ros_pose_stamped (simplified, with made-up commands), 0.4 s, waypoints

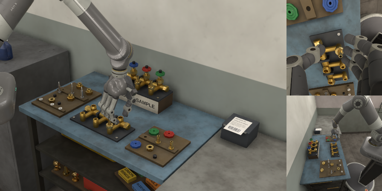R 555 16 114, -3 -1 -100, -91 -41 3, 41, tips 0 -33 175, 30 31 178, 0 31 178, -30 31 178. Base. Camera 324 -1283 917, 22 85 -48, 97 -24 2
pose: {position: {x: 0.5549, y: 0.0165, z: 0.1141}, orientation: {x: 0.838, y: -0.545, z: -0.007, w: 0.013}}
gripper: {position: 0.0412}
thumb: {thumb_x: 0.0000, thumb_y: -0.0333, thumb_z: 0.1754}
index: {index_x: 0.0303, index_y: 0.0307, index_z: 0.1778}
middle: {middle_x: 0.0000, middle_y: 0.0312, middle_z: 0.1779}
ring: {ring_x: -0.0303, ring_y: 0.0307, ring_z: 0.1779}
base: {forward: 0.0000, left: 0.0000, turn_left: 0.000}

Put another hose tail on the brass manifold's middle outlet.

pose: {position: {x: 0.6726, y: -0.0589, z: 0.1039}, orientation: {x: 0.924, y: -0.377, z: -0.022, w: 0.057}}
gripper: {position: 0.0408}
thumb: {thumb_x: 0.0000, thumb_y: -0.0335, thumb_z: 0.1753}
index: {index_x: 0.0303, index_y: 0.0303, index_z: 0.1771}
middle: {middle_x: 0.0000, middle_y: 0.0317, middle_z: 0.1776}
ring: {ring_x: -0.0303, ring_y: 0.0305, ring_z: 0.1778}
